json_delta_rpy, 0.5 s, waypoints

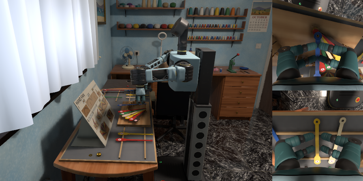R 301 -357 44, 0 0 -100, -1 100 0, 13, tips 19 -15 109, 19 15 109, -19 15 109, -19 -15 109. L 330 37 86, -3 14 -99, -18 97 14, 1, tips 19 9 108, 19 -9 108, -19 -9 108, -19 9 108. Base. Camera 320 1376 662, 3 -95 -32, -100 -3 1

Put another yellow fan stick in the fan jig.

{"right": {"position": {"x": -0.3, "y": 0.0, "z": -0.3}, "thumb": {"thumb_x": 0.0, "thumb_y": 0.0, "thumb_z": 0.1}, "index": {"index_x": 0.0, "index_y": 0.2, "index_z": 0.1}, "middle": {"middle_x": 0.0, "middle_y": -0.1, "middle_z": 0.0}, "ring": {"ring_x": 0.0, "ring_y": -0.1, "ring_z": 0.1}}, "left": {"position": {"x": 0.6, "y": -0.3, "z": -10.0}, "rotation": {"roll": 0.0, "pitch": 0.0, "yaw": 0.4}, "grip": 0.00, "thumb": {"thumb_x": 0.0, "thumb_y": -1.6, "thumb_z": -0.8}, "index": {"index_x": 0.0, "index_y": 3.1, "index_z": -2.3}, "middle": {"middle_x": 0.0, "middle_y": 3.2, "middle_z": -2.6}, "ring": {"ring_x": 0.0, "ring_y": -4.9, "ring_z": -3.8}}, "base": {"forward": 0.0, "left": -0.1, "turn_left": 0.0}}
